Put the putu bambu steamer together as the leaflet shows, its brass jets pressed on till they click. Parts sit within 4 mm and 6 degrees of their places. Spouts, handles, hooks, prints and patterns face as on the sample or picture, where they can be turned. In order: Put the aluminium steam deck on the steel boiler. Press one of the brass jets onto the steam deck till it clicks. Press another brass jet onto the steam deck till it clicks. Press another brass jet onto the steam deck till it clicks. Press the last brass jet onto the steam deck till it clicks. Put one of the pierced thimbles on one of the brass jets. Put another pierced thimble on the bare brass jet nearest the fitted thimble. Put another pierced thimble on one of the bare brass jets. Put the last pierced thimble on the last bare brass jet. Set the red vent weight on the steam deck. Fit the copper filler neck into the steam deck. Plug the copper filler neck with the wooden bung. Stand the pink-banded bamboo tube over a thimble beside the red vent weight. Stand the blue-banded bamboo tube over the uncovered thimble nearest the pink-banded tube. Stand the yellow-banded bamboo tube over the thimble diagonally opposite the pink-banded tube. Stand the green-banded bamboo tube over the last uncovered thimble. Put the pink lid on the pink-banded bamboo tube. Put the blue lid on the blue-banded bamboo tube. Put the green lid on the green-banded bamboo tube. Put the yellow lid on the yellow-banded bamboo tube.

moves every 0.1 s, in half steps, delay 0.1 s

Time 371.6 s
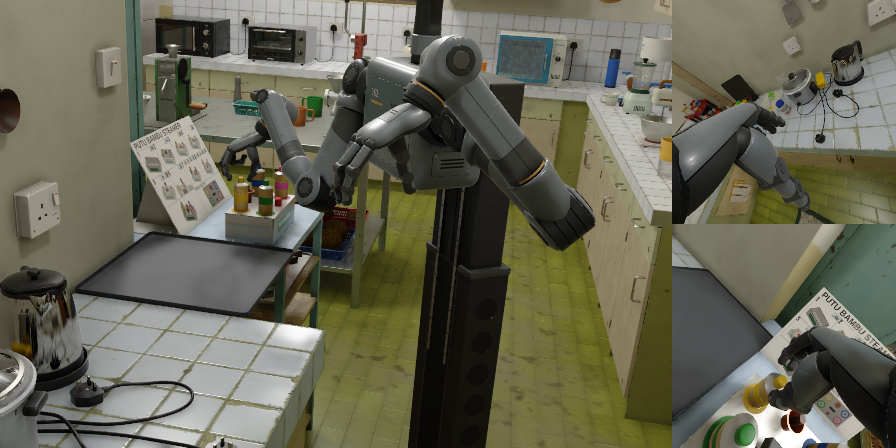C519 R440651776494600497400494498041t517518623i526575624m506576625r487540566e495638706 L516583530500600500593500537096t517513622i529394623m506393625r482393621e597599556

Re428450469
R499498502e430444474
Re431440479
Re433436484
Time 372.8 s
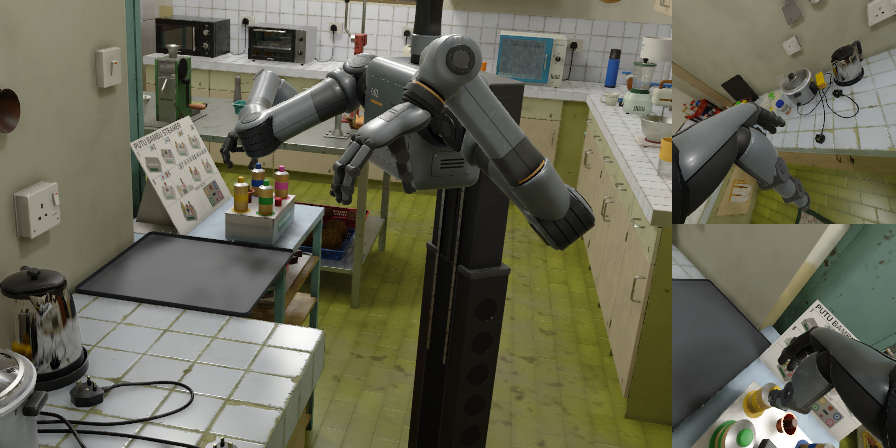C519 R442639771494600497400493498041t517518623i526575624m506576625r487540566e459601693 L515583530500600500593500537096t517513622i529394623m506393625r482393621e597599556

R517426435e491384440
R517428435e505380437
R517438444e516392444
R515450454e524404454 Le502500501
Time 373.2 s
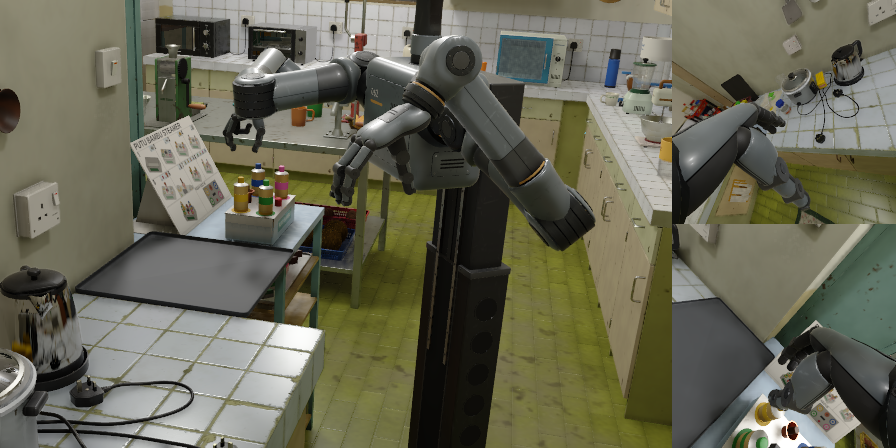C519 R446623757493600497400493498041t517518623i526575624m506576625r487540566e458577680 L515583530500600500593500537096t517513622i529394623m506393625r482393621e597599556

R511466465e523428466
R506480476498502499500e520454474
R502490486e514470487
R501498492e509476495
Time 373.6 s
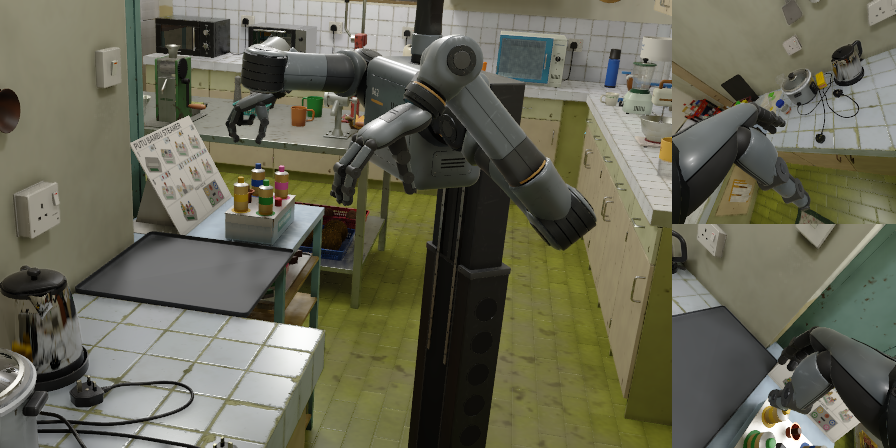C519 R448617750494600497400494499041t517518623i526575624m506576625r487540566e463561672 L516583530500600500593500537096t517513622i529394623m506393625r482393621e597599556

Re503486497
hold
hold
R498500499
hold
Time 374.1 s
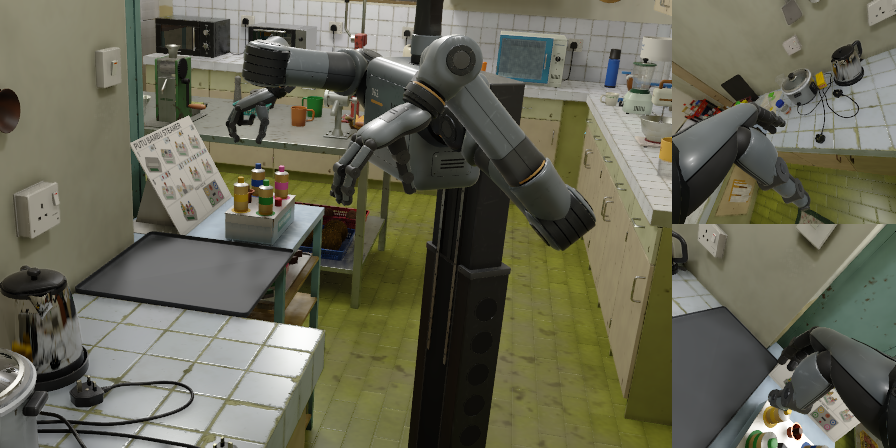C519 R448617749494600497400494499041t517518623i526575624m506576625r487540566e464557672 L516583530500600500593500537096t517513622i529394623m506393625r482393621e597599556

hold
hold
hold
hold
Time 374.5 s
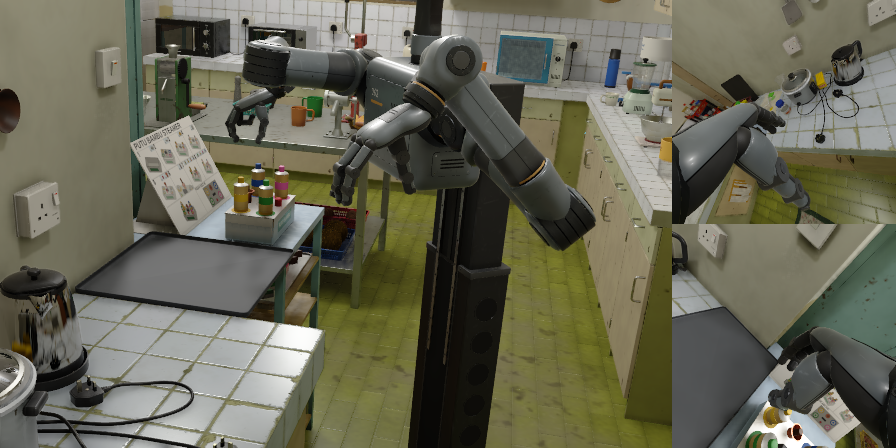C519 R448617749494600497400494499041t517518623i526575624m506576625r487540566e464557671 L516583530500600500593500537096t517513622i529394623m506393625r482393621e597599556

hold
hold
hold
hold
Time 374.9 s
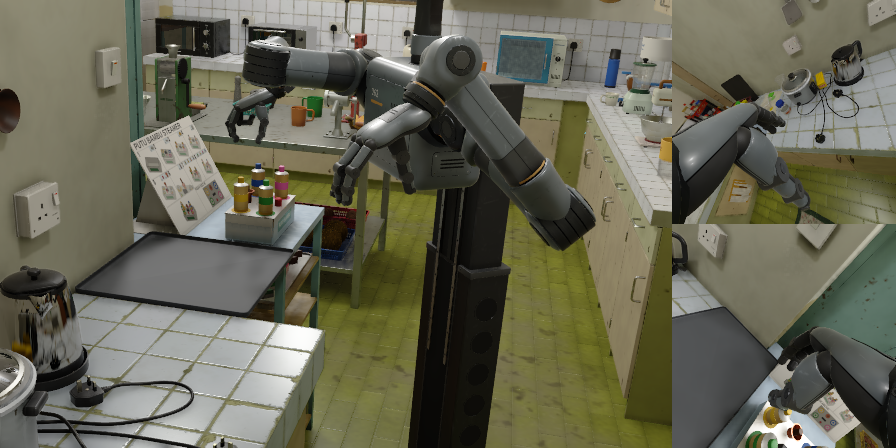C519 R448617749494600497400494499041t517518623i526575624m506576625r487540566e464557671 L516583530500600500593500537096t517513622i529394623m506393625r482393621e597599556

done
